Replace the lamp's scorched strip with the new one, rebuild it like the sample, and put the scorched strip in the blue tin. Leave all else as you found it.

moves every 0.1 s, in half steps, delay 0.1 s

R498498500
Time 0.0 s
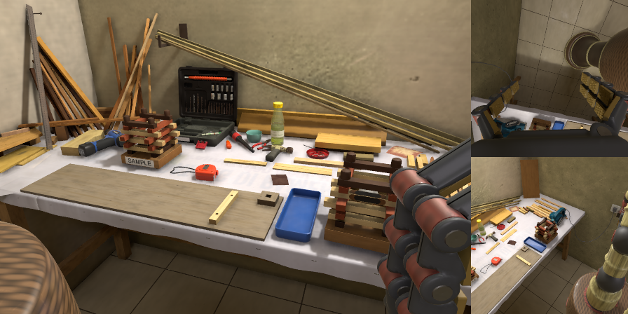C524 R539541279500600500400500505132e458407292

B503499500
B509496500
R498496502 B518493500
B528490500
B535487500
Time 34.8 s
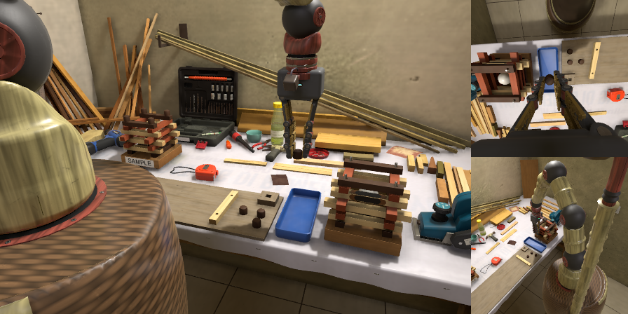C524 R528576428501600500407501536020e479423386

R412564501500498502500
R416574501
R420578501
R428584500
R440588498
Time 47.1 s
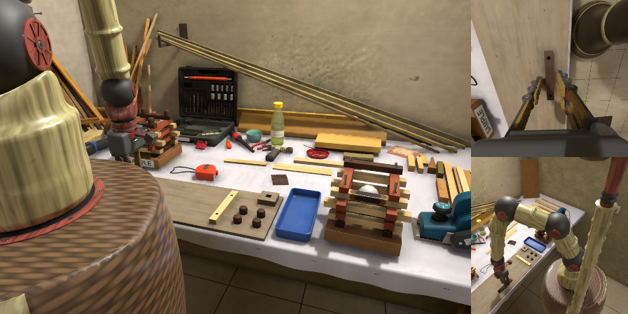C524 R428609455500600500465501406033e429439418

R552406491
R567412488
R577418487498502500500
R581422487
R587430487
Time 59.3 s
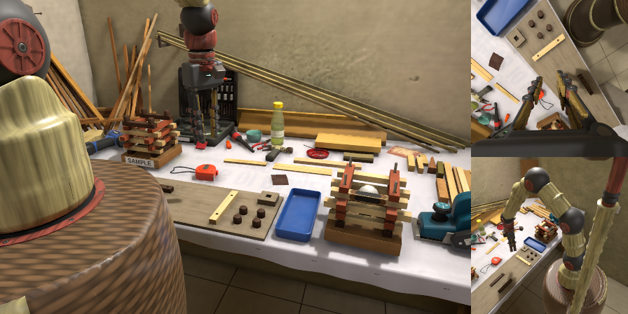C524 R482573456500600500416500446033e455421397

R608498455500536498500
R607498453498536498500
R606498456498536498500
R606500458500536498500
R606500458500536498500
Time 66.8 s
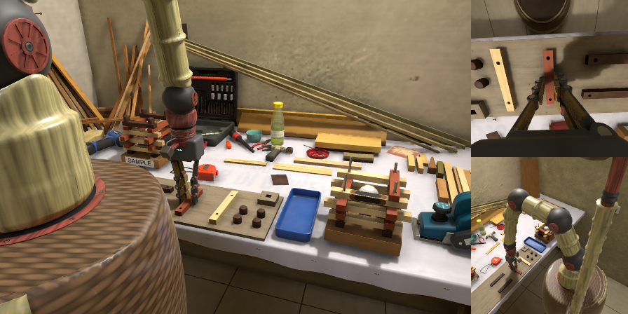C524 R464619452500600500406500535019e455450420

R500498498502500500514
R500496498
hold
R500494498
R500486498
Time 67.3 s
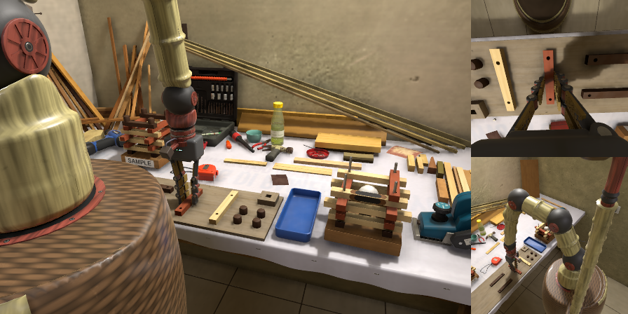C524 R464619452500600500406500535024e455450420

R500470498
R504442496
R512418495
R527402490
R545402483
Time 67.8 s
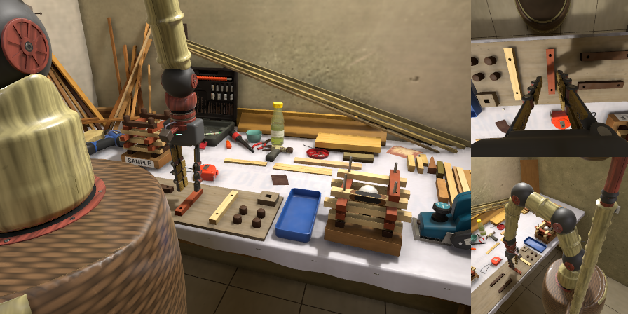C524 R466605452500600501406500535033e454441414

R563406478498502500500
R575414475
R583418475
R587424473
R590434470498502500500
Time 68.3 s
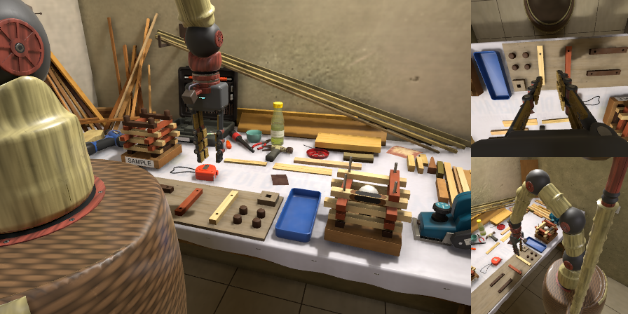C524 R484582446500600501407500536033e458425397

R596448466
R604468466500502498500
R610486465500502498500
R610496463498502498500
R610498465498502498500
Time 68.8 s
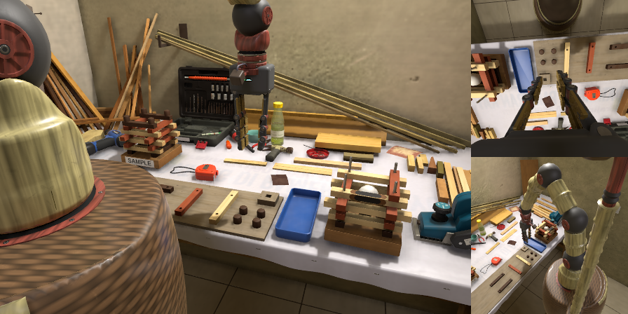C524 R514573437499600501407499538033e471422387

R608500463
R608498463500502498500
R608498461
R608498461500502496500
R608498463
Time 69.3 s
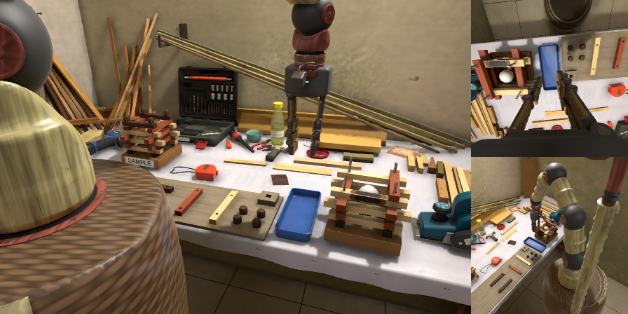C524 R543573428499600501408499539033e486427383

R608496465500502498500
R608498463
R606498464
R600498466
R592498468
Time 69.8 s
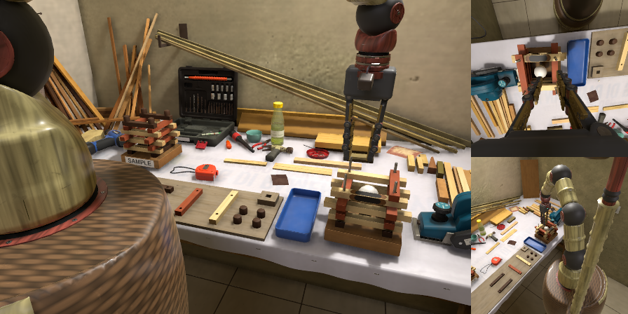C524 R571574419499600501408498540033e501436380

R575502473
R555506479
R533506486
R518502493
hold
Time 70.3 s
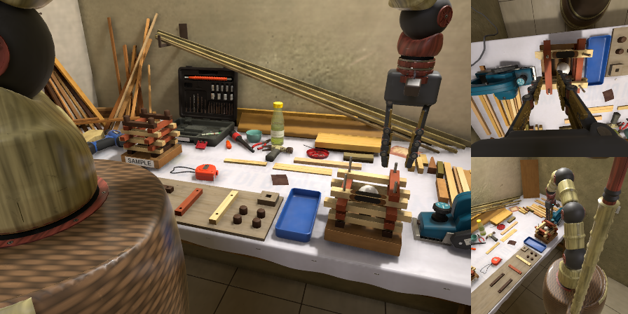C524 R585576414499600501408499540033e509442378

R500496498500502498500
hold
hold
R498512498
R498530498498498498500
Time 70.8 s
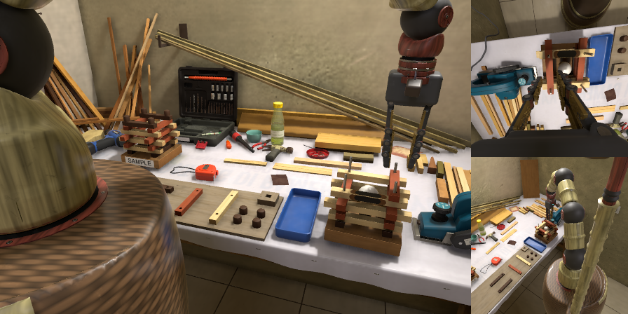C524 R586576414500600501409500541033e509442378

R496544498
R498546498
R496538496
R496528496
R498512498
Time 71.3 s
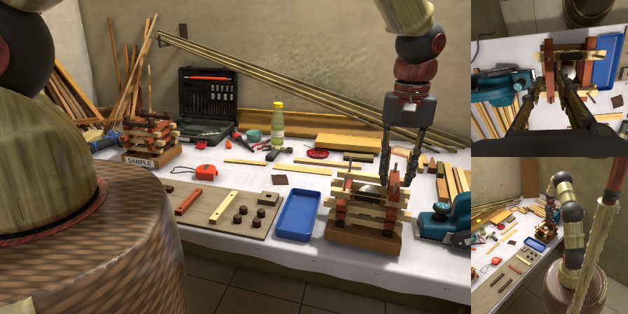C524 R585588414500600499408501540033e513449380

hold
hold
R498496498500500500467
R498496498
hold
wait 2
